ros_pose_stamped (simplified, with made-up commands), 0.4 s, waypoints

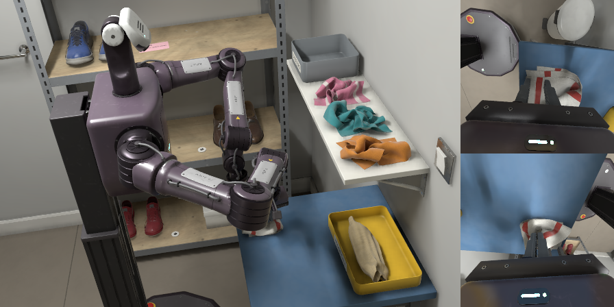R 407 -56 70, 0 28 -96, -98 -17 -5, 2. L 344 37 27, 11 -7 -99, 99 1 11, 28. Base. Camera 240 -1318 1207, 4 82 -57, 99 -12 -9
right_pose: {position: {x: 0.4066, y: -0.0558, z: 0.0703}, orientation: {x: -0.759, y: 0.635, z: 0.091, w: 0.106}}
right_gripper: {position: 0.0024}
left_pose: {position: {x: 0.3441, y: 0.0366, z: 0.0273}, orientation: {x: 0.705, y: 0.707, z: 0.013, w: 0.061}}
left_gripper: {position: 0.0280}
base: {forward: 0.0000, left: 0.0000, turn_left: 0.000}

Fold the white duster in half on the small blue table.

right_pose: {position: {x: 0.4065, y: -0.0554, z: 0.0702}, orientation: {x: -0.759, y: 0.636, z: 0.091, w: 0.106}}
right_gripper: {position: 0.0039}
left_pose: {position: {x: 0.3448, y: 0.0386, z: 0.0177}, orientation: {x: 0.705, y: 0.708, z: 0.008, w: 0.045}}
left_gripper: {position: 0.0310}
base: {forward: 0.0000, left: -0.0001, turn_left: 0.000}
